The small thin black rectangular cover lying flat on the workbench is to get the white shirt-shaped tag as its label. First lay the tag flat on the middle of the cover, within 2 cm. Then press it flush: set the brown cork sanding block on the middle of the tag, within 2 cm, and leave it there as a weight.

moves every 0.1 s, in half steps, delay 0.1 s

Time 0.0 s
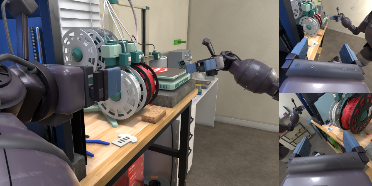C516 R553537460416507446450527582094e657564437 L479520334532507595595498468094e514550228

hold
R500506500e505500503 L500506500
R500522500e512506510 L500522500e500520500
R500540500e517518513 L498540500e500538500
R498552500500500498500e517528511 L498552502500500498500e498548500
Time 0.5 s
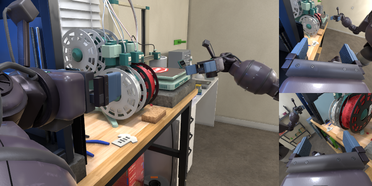C516 R553541460416508446450527582094e659565438 L479524334532507595595498468094e515554228

R498550500e514530509 L498550500e498548500
R500540500e512528510 L500540500e496544499
R502522500500500502500e510518510 L502522498500500502500e494532499
R500506500e508506507 L502504500
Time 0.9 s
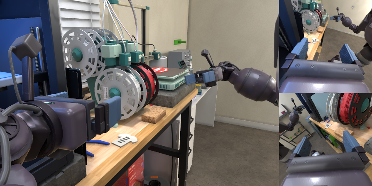C516 R553550460416508446450527582094e661570439 L479532334532507595595497468094e514562228

R500496500
hold
hold
hold
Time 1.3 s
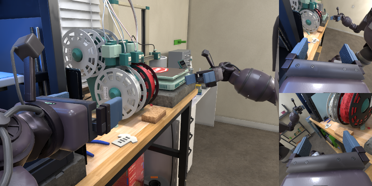C516 R553549460416508446450526582094e662571440 L479532334532507595595498468094e513563228

Re507492505
Re522472518
Re532454528
Re533446532
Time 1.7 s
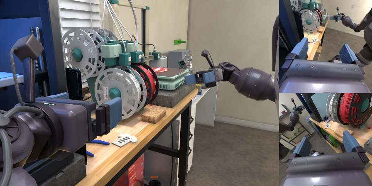C516 R553550460416508446450526582094e663568442 L479532334532507595595498468094e513563228

Re529446531
Re527444531
Re520454527
hold
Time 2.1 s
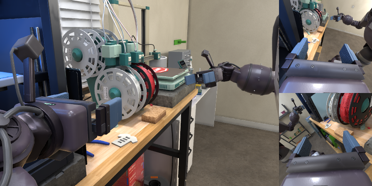C516 R553550460416508446450526582094e670555450 L479532334532507595595498468094e514563228

hold
hold
R483504485499502494500
R463508469495506487500
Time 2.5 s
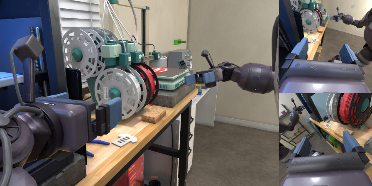C516 R552550459416509446450527582094e670554451 L479532334532507595595498468094e513563228

R437516452495510477500
R422522441494512471500
R424524440495514468500
R431522445497514468500
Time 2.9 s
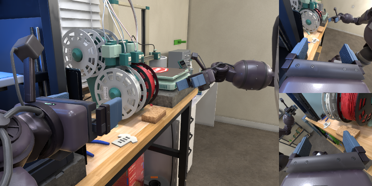C516 R540553449415520451461537584094e666547460 L479532334532507595595498468094e513563228

R448518456499512474500e431386590
R463512469500508482500e440412564
R475510479499506486500e452432545
R480506482500506488500e452440536
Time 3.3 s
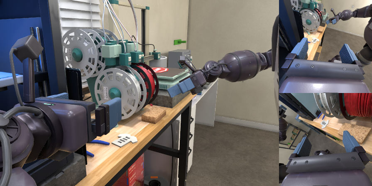C516 R530557440416535458475544586094e651523479 L479532334532507595595498468094e514563228

R480506484500506488500e461462527
R480506482500504490500e466500513
R479506480501506487500e473544499
R466512466502510479500e461596490
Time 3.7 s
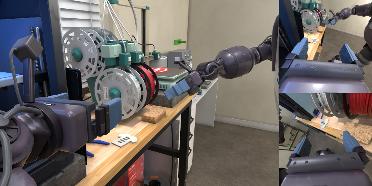C516 R526558436418542461481545587094e644522482 L479532334532507595595498468094e514563228

R449516453502516471500e429628484
R440518445503520467500e396626483
R440516445505522466500
R445514444507522466500
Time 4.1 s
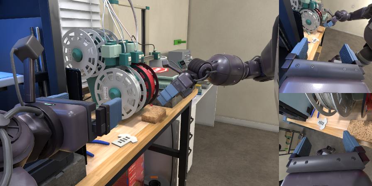C516 R514561426424559472502544590094e626546478 L479532334532507595595498468094e513563228

R449514443507520466500
R452516447509520465500
R453516449512522467500
R455514450512524467500
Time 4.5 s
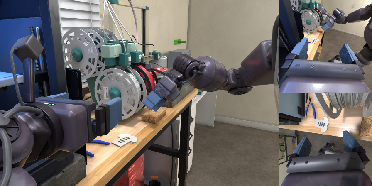C516 R504564415437577487525535590094e597556473 L479532334532507595595498468094e513563228

R455514450512524469500
R456516454514522469500
R458518456516522470500e381480457
R461524461517522472500e390456470
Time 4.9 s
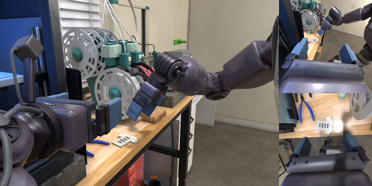C516 R496567406453588502544521587094e577558465 L479532334532507595595498468094e513563228

R465530470517522472500e404444479
R475532487514520477500e430450488
R485528499511514483500e454458495
R495518503506508491500e480476500
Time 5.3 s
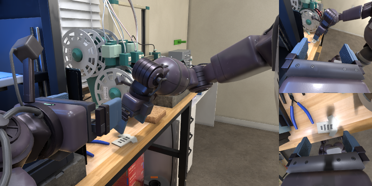C516 R490573401470594518558503581094e557548460 L479532334532507595595498468094e514563228

Re494490501
hold
hold
hold
Re492474512
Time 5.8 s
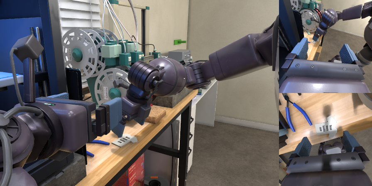C516 R490575401473594521560500580094e554545460 L479532334532507595595498468094e514563228

R500500498e483442524
Re477420527 L500500500
Re478418523
Re479416517
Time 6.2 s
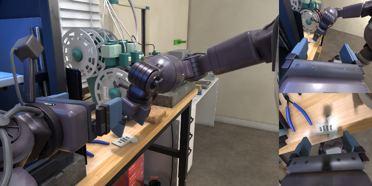C516 R489575401473594521560500580094e551535463 L479532334532507595595498468094e514563228

R502500500e478416511
Re477416507
Re476418501
Re477416497
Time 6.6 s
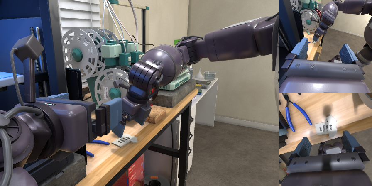C516 R490575401473594521560500580094e545514465 L479532334532507595595498468094e514563228

Re478416490
Re476418484
R500500498e475418479
Re476420474
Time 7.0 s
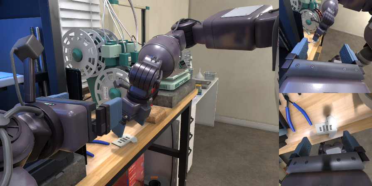C516 R490575401473594521560500580094e540497462 L479532334532507595595498468094e514563228

Re477420468
Re478422464
Re479424459
R500500500e480424455
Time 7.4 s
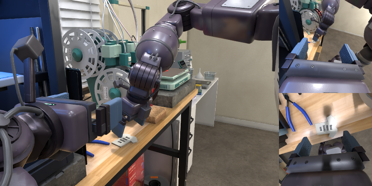C516 R490575401473594521560500580094e536482455 L479532334532507595595498468094e514563228

Re478428445
Re480432443
Re481436437
R500500500e481438430
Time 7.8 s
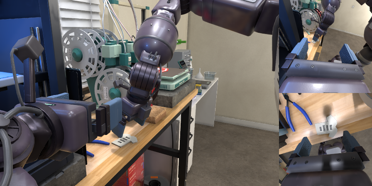C516 R490575401473594521560500580094e533471446 L479532334532507595595498468094e514563228

Re486454442
hold
hold
hold
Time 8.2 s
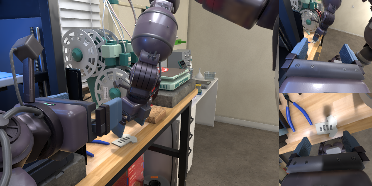C516 R490574401473594521560500580094e530462436 L479532334532507595595498468094e514563228

hold
R500502500
R493516508503500505500
R487536517509502512500
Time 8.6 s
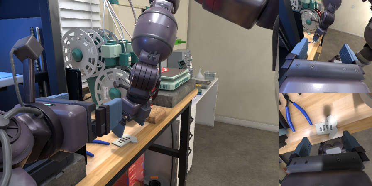C516 R489575401473594521560500580094e530463436 L479532334532507595595498468094e514563228

R482552520511502514500e479546496
R481554518509502512500e480562504
R486542513506502509500e492554518
R494526509e498544519
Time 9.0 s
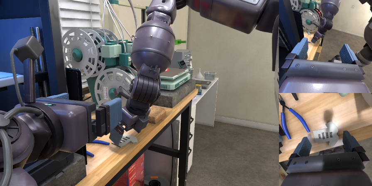C516 R486584405465590527561500579094e527471436 L479532334532507595595498468094e514563228

Re503518514
R498508500
hold
hold
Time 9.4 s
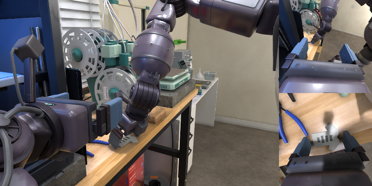C516 R486586406464589528562500579094e527475438 L479532334532507595595498468094e514563228

R498504502
R498502502500500500470
R498500502
hold
